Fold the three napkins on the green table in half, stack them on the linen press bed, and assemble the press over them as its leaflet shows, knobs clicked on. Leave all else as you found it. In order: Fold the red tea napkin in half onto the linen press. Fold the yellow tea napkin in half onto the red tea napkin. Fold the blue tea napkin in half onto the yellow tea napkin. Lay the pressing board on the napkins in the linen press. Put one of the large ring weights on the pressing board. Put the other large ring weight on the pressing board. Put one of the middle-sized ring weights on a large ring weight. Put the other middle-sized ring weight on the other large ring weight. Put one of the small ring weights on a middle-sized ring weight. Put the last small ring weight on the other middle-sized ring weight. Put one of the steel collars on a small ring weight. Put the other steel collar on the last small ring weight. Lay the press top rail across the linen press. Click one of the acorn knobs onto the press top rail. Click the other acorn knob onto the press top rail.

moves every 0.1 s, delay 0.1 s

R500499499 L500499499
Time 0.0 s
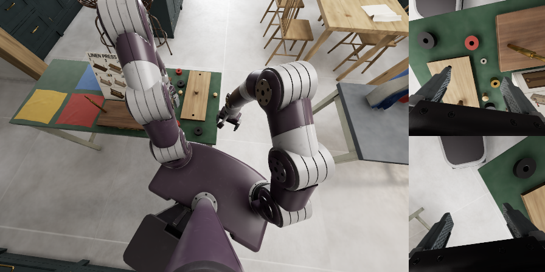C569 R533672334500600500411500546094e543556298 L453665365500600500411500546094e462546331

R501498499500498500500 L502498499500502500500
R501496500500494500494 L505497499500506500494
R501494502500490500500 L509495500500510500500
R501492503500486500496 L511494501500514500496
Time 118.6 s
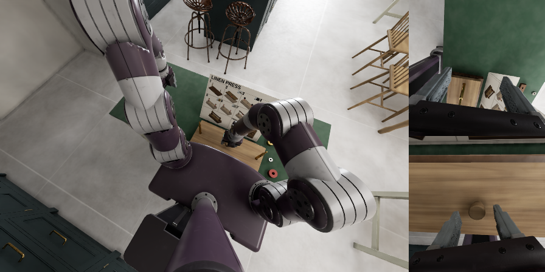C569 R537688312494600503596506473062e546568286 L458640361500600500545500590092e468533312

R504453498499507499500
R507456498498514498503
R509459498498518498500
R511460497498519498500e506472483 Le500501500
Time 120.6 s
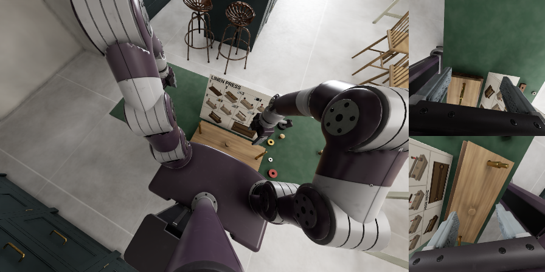C569 R561654310490599491505491401071e561543272 L458640361500600500545500590092e468534312

R514501497496519501500
R514502496496519501500
R513502496496519501500
R513501495497519501500
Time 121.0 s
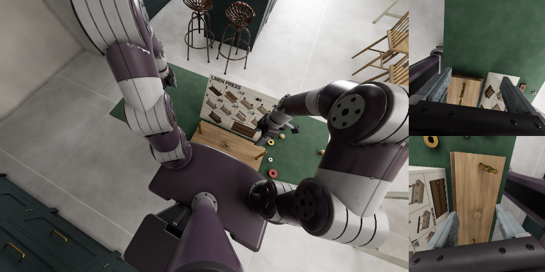C569 R567655309485598489477485404071e565544274 L458640361500600500545500590092e468534312

R513502495497519501500
R513502495497518502500
R513502495496519502500
R513501495496519501500
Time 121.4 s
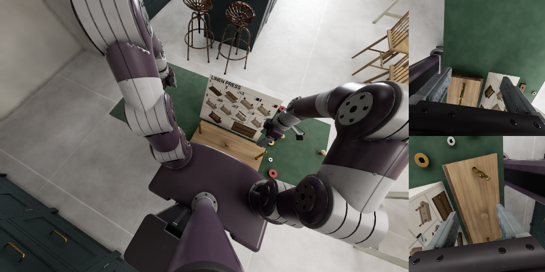C569 R572656307479597489453480414071e569545275 L458640361500600500545500590092e468534313

R513502495496519501500
R513502495497518502500
R513502495497518502500
R513502495496519501503
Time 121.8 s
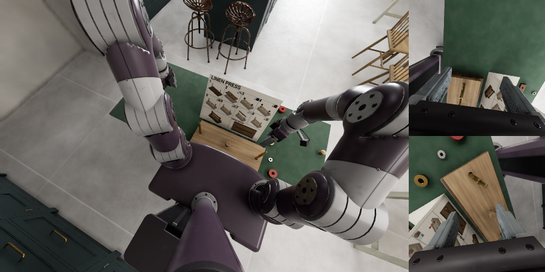C569 R577657306473596491432474431071e574546275 L458640361500600500545500590092e468534312

R512502494496519501500
R512503494496519502500
R511503494496519503500
R512503494496518503500
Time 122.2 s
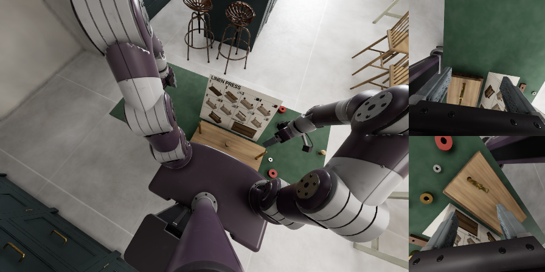C569 R583658304468594493417468454074e579547275 L458640361500600500545500590092e468534312

R512502494497518502500
R511502493496518502500
R511503492496519503500
R511503493496519503500
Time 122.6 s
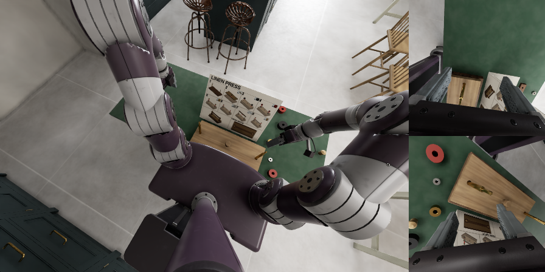C569 R587659301463593497409463480074e584548274 L458640361500600500545500590092e468534313

R511503493496519503500
R511503493496518502500
R511504493496518502500
R511503494497517502500
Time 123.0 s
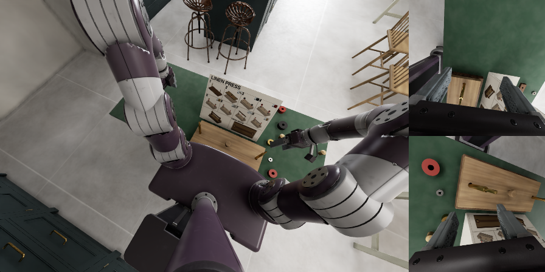C569 R592661299459591503409459507074e589550272 L458640361500600500545500590092e468534313

R507502496498511502500
hold
hold
hold
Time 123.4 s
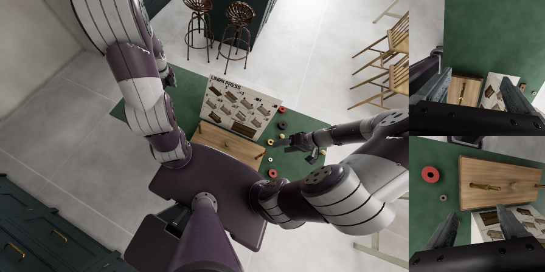C569 R595662298457590506412457520074e592551271 L458640361500600500545500590092e467534313

hold
hold
R499499499
hold
R499499499
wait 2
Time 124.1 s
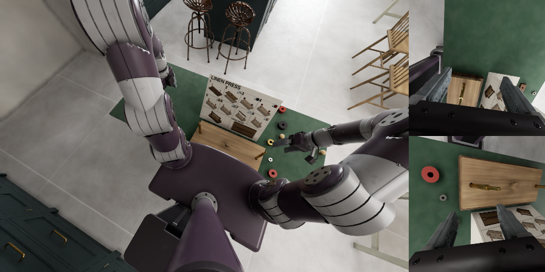C569 R594662298457590506412457520074e592551271 L458640361500600500545500590092e468534313

R504501496498508501503
R508503493497516502500
R510504491497519503500
R510504491497519504500
R510504491496519505500
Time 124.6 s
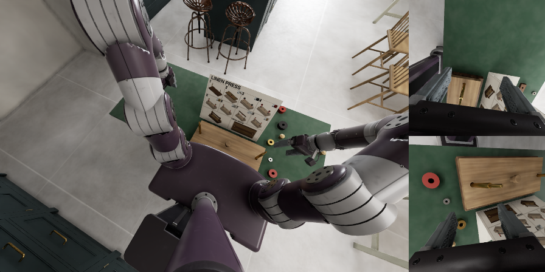C569 R597663296456589511418456537077e595552269 L458640361500600500545500590092e468534312

R511504491496518505500
R511504491497518505500
R510505491497518505500
R510505491496519505500
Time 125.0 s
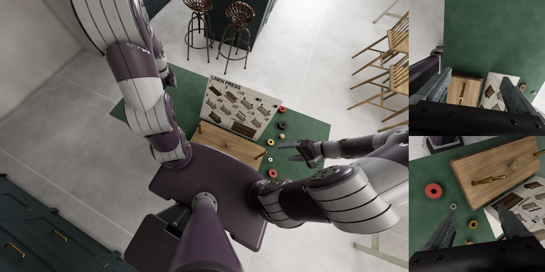C569 R602665292453587519435452559077e600554265 L458640361500600500545500590092e468534313

R510505491496518504500
R510505491497518504500
R510505491497519504503
R510505490497518505500
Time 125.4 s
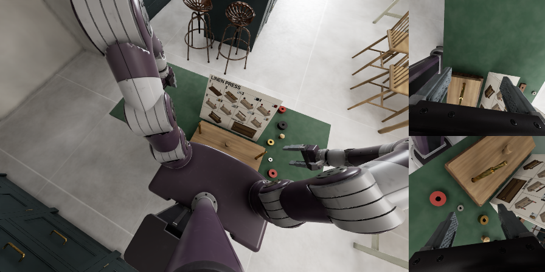C569 R606667289454584527457452576077e605557261 L458640361500600500545500590092e468534313

R510505490497518505500
R510505490497518505500
R509505490497519505500
R509505490497518505500
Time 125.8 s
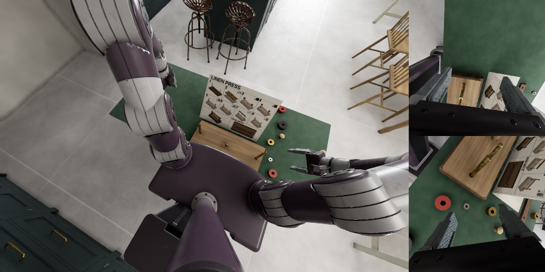C569 R611670285456582536483453586080e609560256 L458640361500600500545500590092e467534313

R509506489498518506500
R509507488498518507500
R509506488498518507500
R509506488498518506500
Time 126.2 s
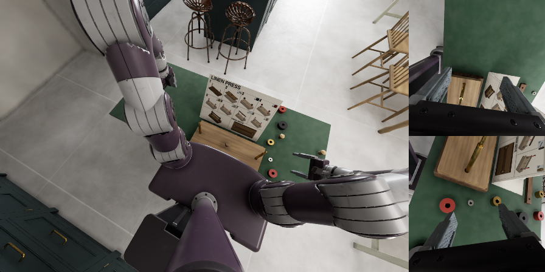C569 R615672281459579545510455589080e613563251 L458640361500600500545500590092e468534313

R509506488498518506500
R509507488498518506500
R509507487498518506500
R509507487499519506500
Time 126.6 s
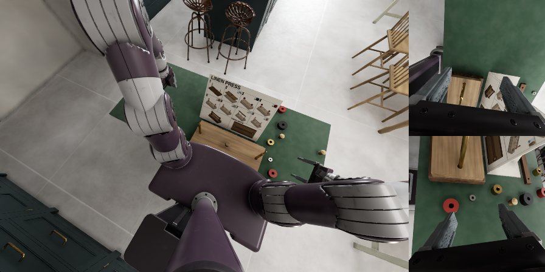C569 R619675276464577553537460584080e616566244 L458640361500600500545500590092e467534313

R509506487499518506503
R508506488498518506500
R508507487498518507500
R508507486499518507500
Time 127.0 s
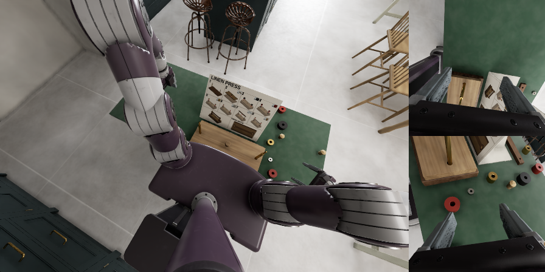C569 R623678271472575560562466571083e618569237 L458640361500600500545500590092e467534313

R508507486500518507500
R507507485501518507500
R506508485501518507500
R506507484501518507500
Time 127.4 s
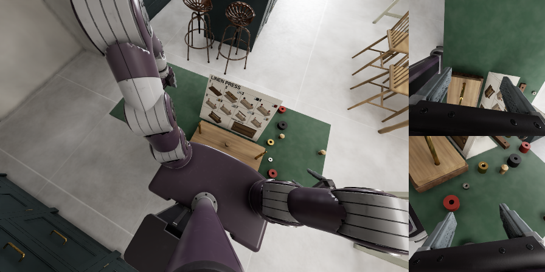C569 R626681265480572566581474552083e619574230 L458640361500600500545500590092e467534313

R506507484501518508500
R506507484501517507500
R506508484501517507500
R506508484501518507500
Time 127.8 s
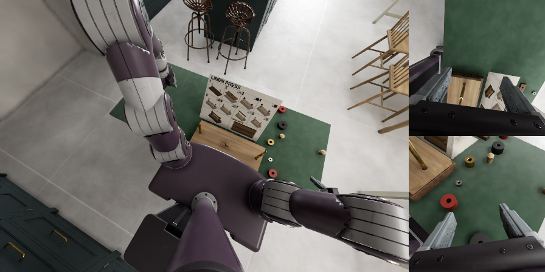C569 R629685258490569572594483529083e619578221 L458640361500600500545500590092e467534313

R507508484501518507503
R506508484501518508500
R506508484501517507500
R505506487501514505500
